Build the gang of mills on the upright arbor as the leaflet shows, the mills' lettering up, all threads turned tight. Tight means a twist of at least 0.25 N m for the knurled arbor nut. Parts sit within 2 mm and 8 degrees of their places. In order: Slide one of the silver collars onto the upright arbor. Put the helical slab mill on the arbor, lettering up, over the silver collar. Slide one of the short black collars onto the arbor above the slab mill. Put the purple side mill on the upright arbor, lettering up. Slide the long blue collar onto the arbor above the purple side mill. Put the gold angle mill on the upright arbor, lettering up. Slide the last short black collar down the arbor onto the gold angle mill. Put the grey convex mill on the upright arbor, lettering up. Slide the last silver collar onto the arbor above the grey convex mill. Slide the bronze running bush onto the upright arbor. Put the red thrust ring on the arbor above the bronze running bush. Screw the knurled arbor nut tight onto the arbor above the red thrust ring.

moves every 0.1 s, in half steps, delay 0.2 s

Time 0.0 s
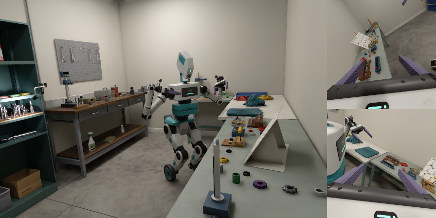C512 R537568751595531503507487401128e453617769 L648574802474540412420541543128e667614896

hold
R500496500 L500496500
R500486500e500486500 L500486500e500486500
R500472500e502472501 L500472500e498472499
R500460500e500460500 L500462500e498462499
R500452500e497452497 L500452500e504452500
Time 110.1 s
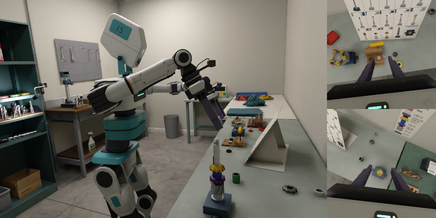C512 R543560435544589491480500402072e445528429 L594595590540589479453501412051e520546663

R502502506500516500500 L506576429500524500500
L504576431500524500500
L504574435500522500500
L504568442500518500500
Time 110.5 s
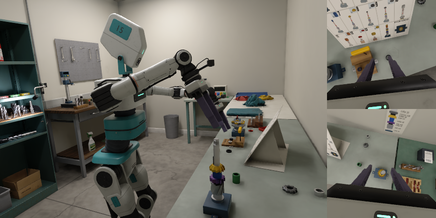C512 R544559437543588482462500408072e447527430 L595612574535590473437501422051e524554653

L502558463500512500500
L502546487
L500526500
hold
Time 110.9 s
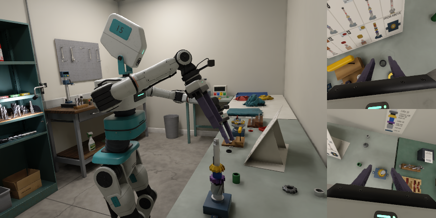C512 R544559437543588482462500408072e447527430 L596626564531590469429501430051e526560642

hold
L500500500
hold
L498510501
L496530501
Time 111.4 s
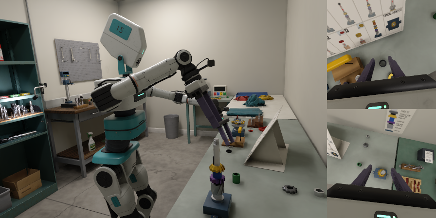C512 R544559437543588482462500408072e447527430 L596628564531590469429501430051e526562642

L497542503
L497540503
L498534501
L498530501
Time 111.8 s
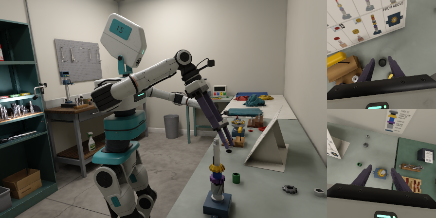C512 R544559437543588482462500408072e447527430 L595635564531590469429501430051e525564641

L500520500
hold
hold
hold
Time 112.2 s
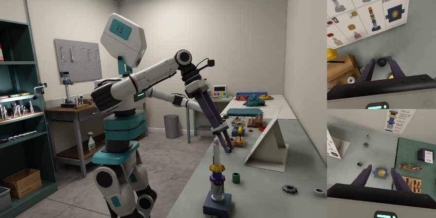C512 R544559437543588482462500408072e447527430 L595640564531590469429501430051e524567640

L501500502500500500460
L501500502500500500460
L500500500500500500460
hold
hold
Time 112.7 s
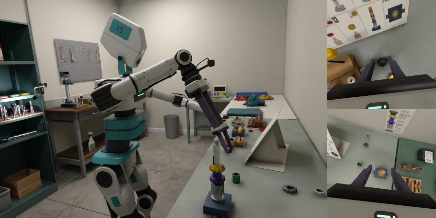C512 R544559437543588482462500408072e447527430 L595640565531590469429501430051e524567641

L500500500500500500467
hold
hold
L500486500
L498460501500498500500
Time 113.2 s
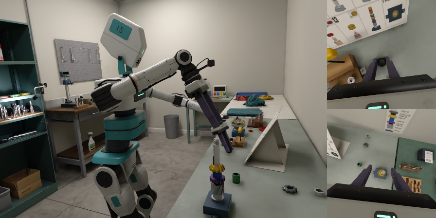C512 R544559437543588482462500408072e447527430 L595640565531590469429501430033e524567640

L486436496500486500500
L466422492498468501500
L448418490500454500500
L441416488501446502500e512468498
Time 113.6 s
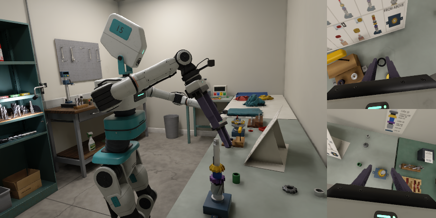C512 R544559437543588482462500408072e447527430 L593630564534590471434501424033e525564643

L439416487501444502500
L439416487501444502500
L439416487501444502500
L439416487501442502500
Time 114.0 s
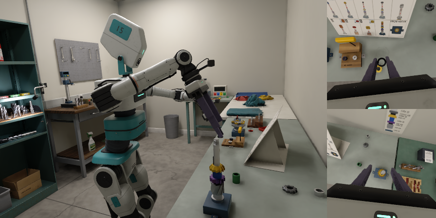C512 R544559437543588482462500408072e448527430 L580612562542590486469500405033e527558643

L435416488501442502500e521456430
L433418489501444502500e519430432
L431418489501444502500e514412436
Re496498499 L431416489501444502500e507400432
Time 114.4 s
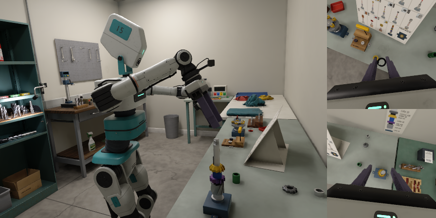C512 R544559437543588482462500408072e448527430 L566593559544590505512499401033e531551631

L433418489501444502500e497398434
L435422488501446502500e486394439
L442432490501454502500e478398455
L456448494500466500500e478422467
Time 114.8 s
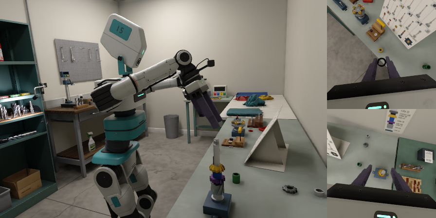C512 R544559437543588482462500408072e447527430 L551575557538590522552499414033e533530617

L473468494500478500500e485456480
L489486497e492482490
Le497496499
hold
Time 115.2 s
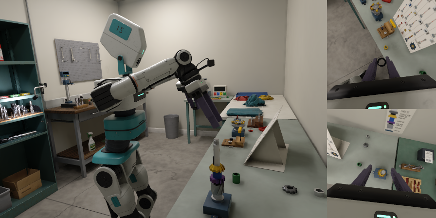C512 R544559437543588482462500408072e447526430 L543565555532590531570500428033e529513609

hold
B501500498
B504500491
B508500481
R499502498 B512500470
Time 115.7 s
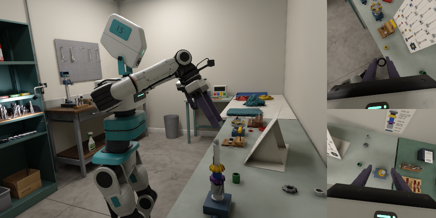C512 R544559437543588482462500408072e447527430 L543565555532590530569500428033e528513609

L501500497 B516499460
B519499452
R499500498 B522499444
R499500498 L499500498 B525499437
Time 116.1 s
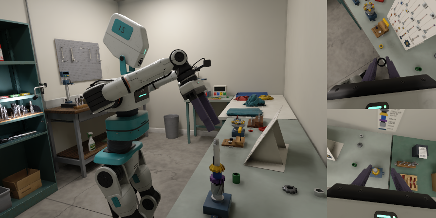C512 R537559426541588478454500411072e440527428 L547565544534590528563500422033e536513599

R499500498 B527498431
R499502498 B529498427
B530498424
B531498422
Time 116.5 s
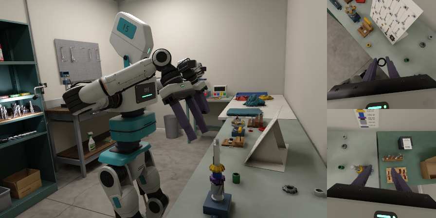C512 R519559404537588471438500422072e424527424 L550565518539590521547500412033e551513574

B531498421
R499500499 L499500499 B531497422
B530497424
B528498428
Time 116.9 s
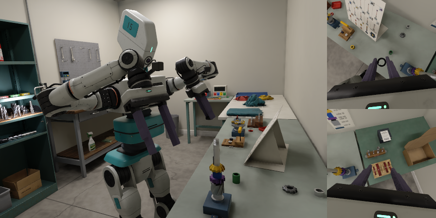C512 R490559383529588463421500438072e403527424 L549565486543590511525500403033e562513540

B526499433
B524499439
L502500501 B522499446
R502500501 B518499454
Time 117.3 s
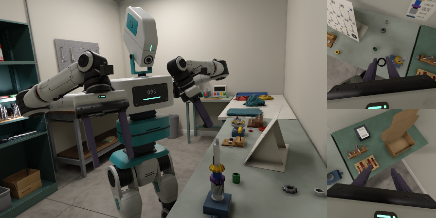C512 R460559369520588458409500457072e384527429 L539565456544590501503500400033e565513506

B515499463
B511500472
B507500482
R504500499 L503500503
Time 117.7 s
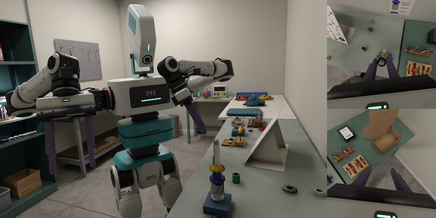C512 R439559363513588455404500471072e373527434 L530565439544590495488500401033e563513484

hold
hold
hold
R498500499
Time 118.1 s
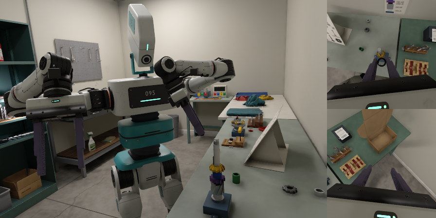C512 R435559363512588455403500474072e371527435 L528565435544590493485500401033e562513480

hold
hold
hold
L520502496500514500500e520490515
L540502495500528500500e542480533
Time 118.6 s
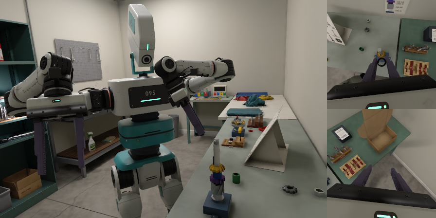C512 R435559363512588455403500474072e371527435 L528565435544590493485500401033e562513480

L555502493500534500500e553468550
L557504494500536500500e551466555
L542510493500530500500e540476545
L527520496500518500500e527494526
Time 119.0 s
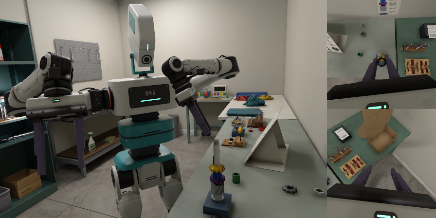C512 R435559363512588455403500474072e371527435 L536566434542590486468500405033e569509486

L513526498500508500500
L503532499
L500532500
L500532500
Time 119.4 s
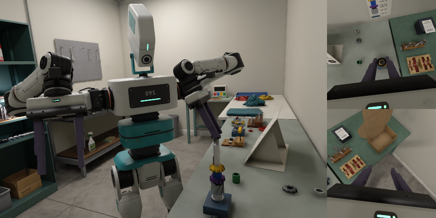C512 R435559363512588455403500474072e371527435 L543570434539590479454500411033e576507493

L500540500
L500546500
L500544500
L500538500
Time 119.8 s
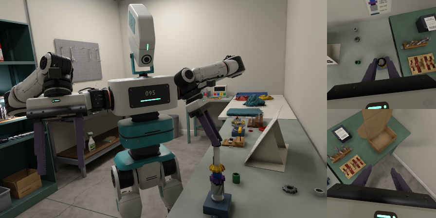C512 R435559363512588455403500474072e371527435 L543578433539590479454500411033e577510491

L500528500
L498518499500500500515
L500510500
L500504500
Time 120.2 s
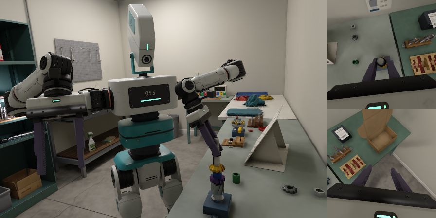C512 R435559363512588455403500474072e371527435 L543586433539590479454500411033e577514490

hold
L500500500500504500500
L500500500500516500500
L501500498500528500500
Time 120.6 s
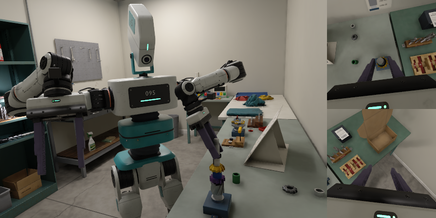C512 R435559363512588455403500474072e371527435 L543587433539590479454500411048e577515490

L501498498500540500500
L499498497500552500500
L496500499502556501500
L496500499502556501500e538504545
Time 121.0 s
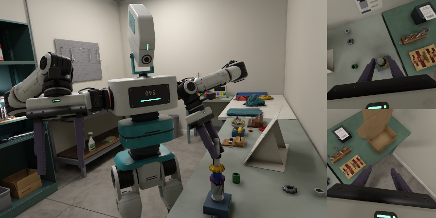C512 R435559363512588455403500474072e371527435 L543587433535590472437500422048e581515493

L497500497500558500500
L497500497500558500500
L498502499500556500500
L496500501500556500500
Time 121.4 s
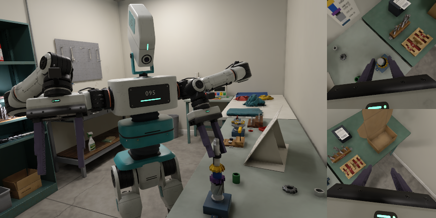C512 R435559363512588455403500474072e371527435 L542587433520590460410500456048e589517503

L496500501500556500500
L496500499500552500500e519510536
L498500499500542500500
L498500499500530500460
